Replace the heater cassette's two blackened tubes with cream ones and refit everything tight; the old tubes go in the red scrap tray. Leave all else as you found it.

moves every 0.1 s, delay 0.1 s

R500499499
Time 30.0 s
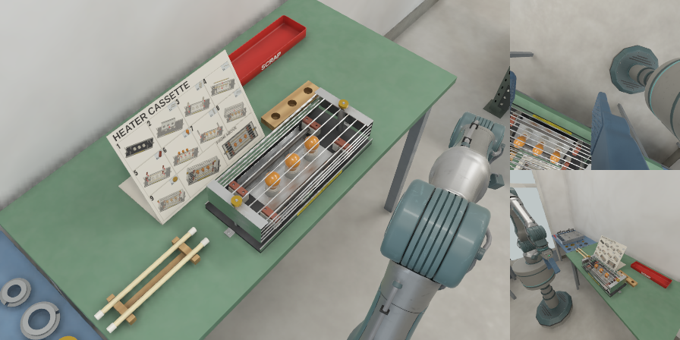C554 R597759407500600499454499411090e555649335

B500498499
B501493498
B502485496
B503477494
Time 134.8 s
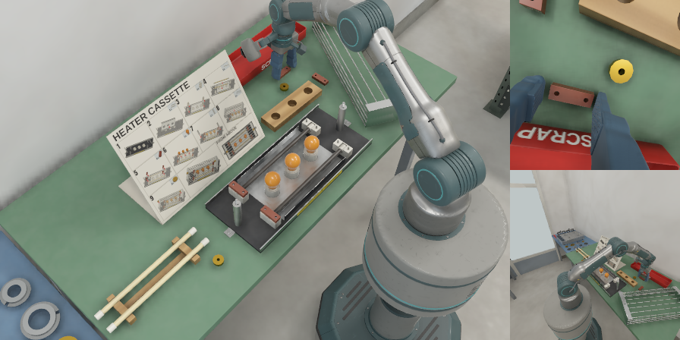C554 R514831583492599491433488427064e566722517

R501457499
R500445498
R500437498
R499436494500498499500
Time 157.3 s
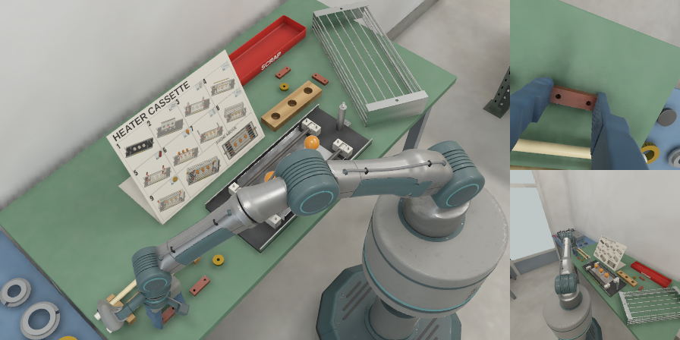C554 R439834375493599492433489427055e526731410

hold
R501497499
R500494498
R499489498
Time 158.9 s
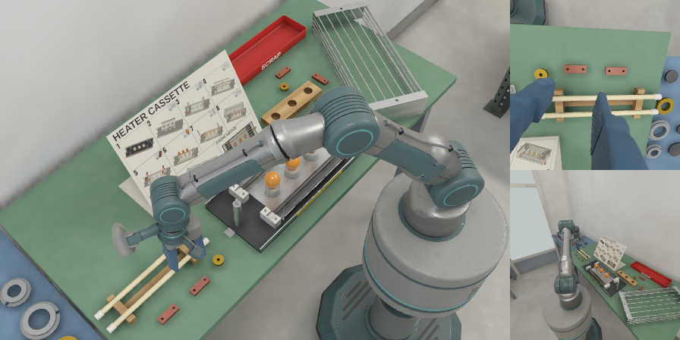C554 R453799399493600493414491450053e543701424

R537498558500519497500
R537498557501520497496
R536498557501520497500
R536499557501519497496
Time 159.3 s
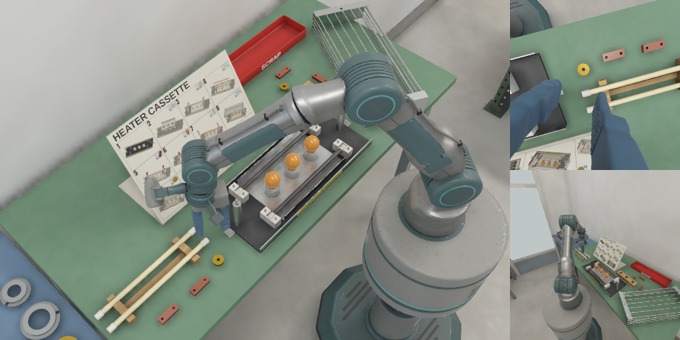C554 R469798425495600494402494479045e556688437

R536499558501519497500
R536499558501520498496
R536498557501520498500
R537498557501520498497
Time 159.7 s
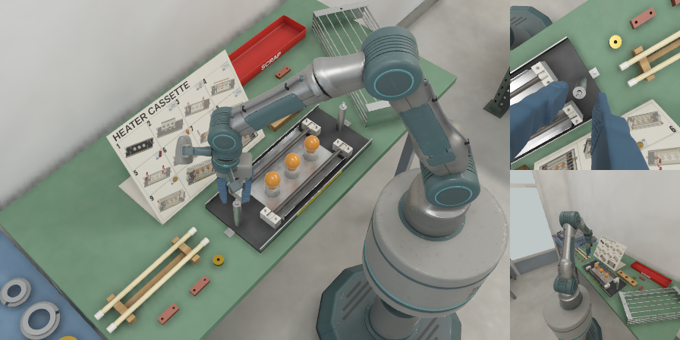C554 R484798449496600496400496507037e566682446

R536499558502519497500
R536499558502519497496
R536499558502520498500
R536498558501520498496
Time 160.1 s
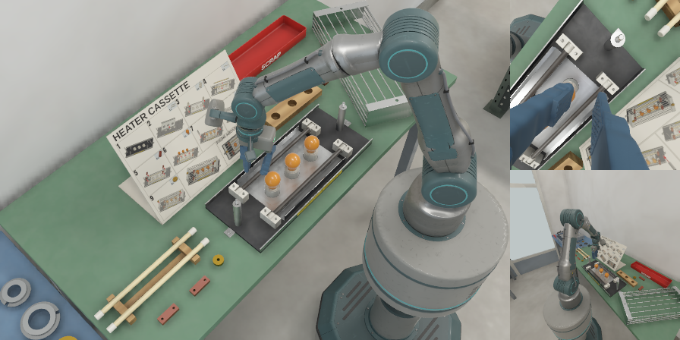C554 R496798469498600497405499530030e572679451

R536498558501519498500
R536499559502519498496
R536500558503520498500
R531511551502517498500
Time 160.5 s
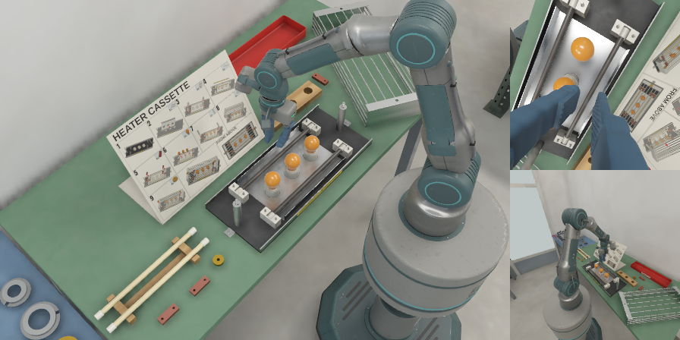C554 R510798492499600498417500555022e579677458

R523531538502513499500
R513547523502507499500
R506550509501503499500
R501542502
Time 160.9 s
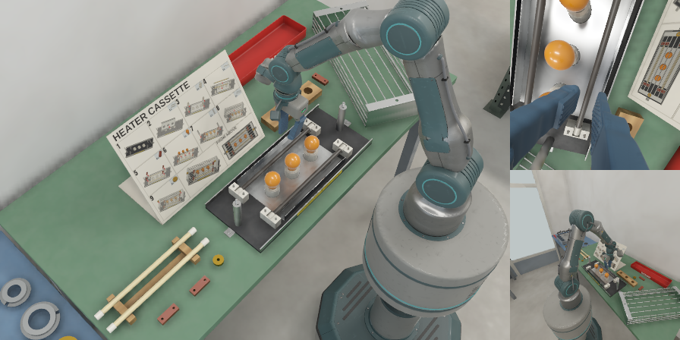C554 R519811505500600499426501568022e577680467

R501530500
R501517499
R501507499
hold
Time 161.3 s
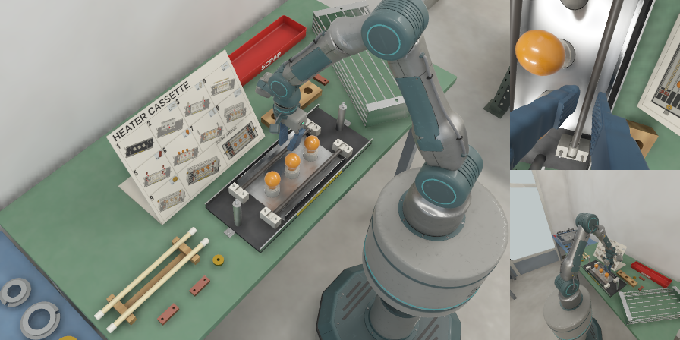C554 R519823505501600499427501568022e570685472

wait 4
R500499500
hold
hold
hold
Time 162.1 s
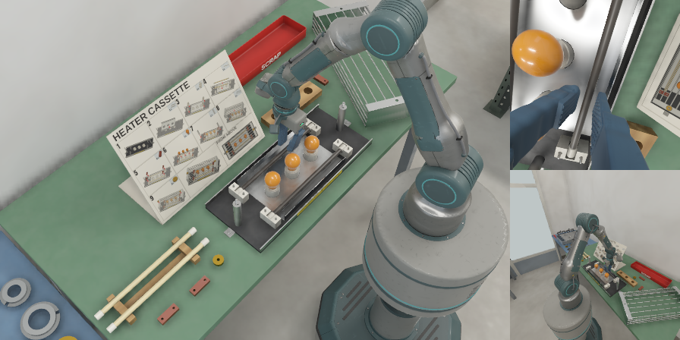C554 R518823506501600500427501568022e569685472

R501504499
R501510499
R501515499
R501516500
R502514499
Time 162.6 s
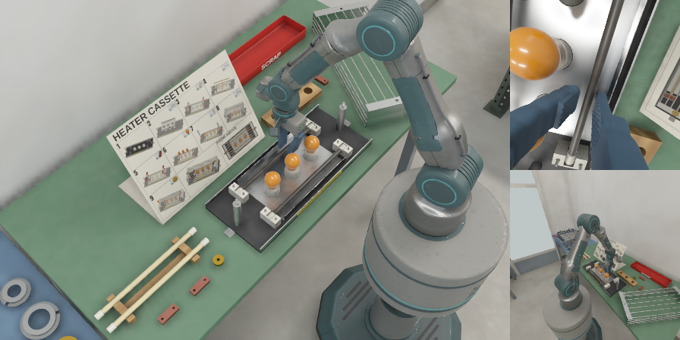C554 R518828505501600500427501568022e566688474

R503509498
R503504498
hold
hold
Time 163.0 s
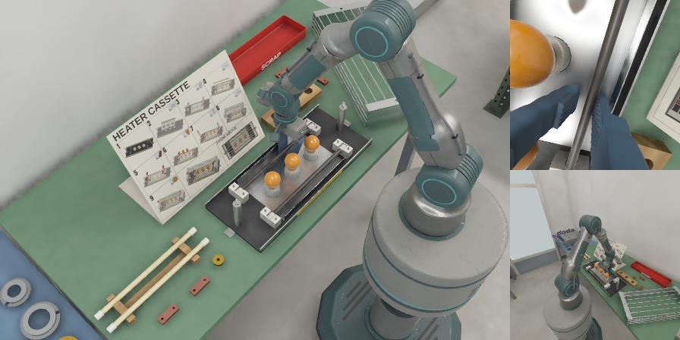C554 R519831505501600500427501568022e565689475

R501499499500500500486
hold
hold
hold
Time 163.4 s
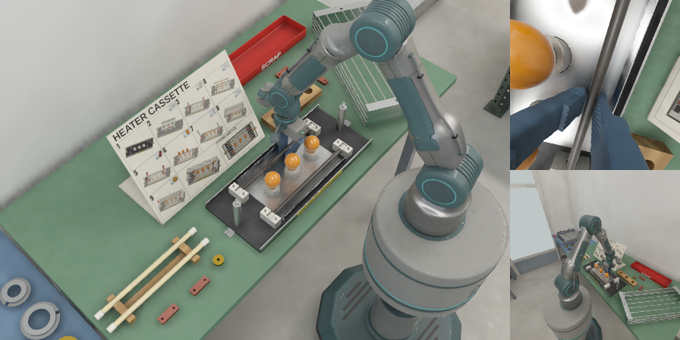C554 R519831505501600500427501568012e564689475

hold
R500498500
R500498500501500501490
hold
R501499499500500500500
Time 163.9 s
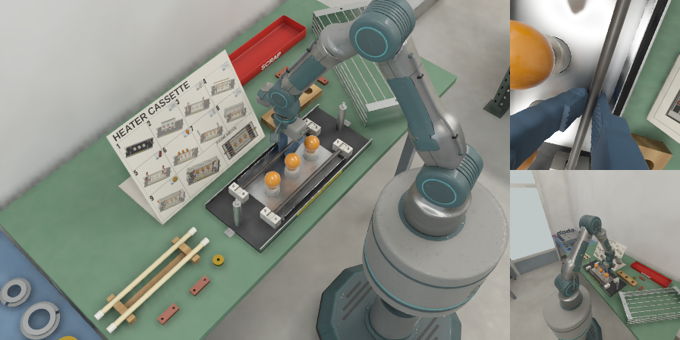C554 R519831505500600500426500568012e565689475

R501499500
R501499500
hold
hold
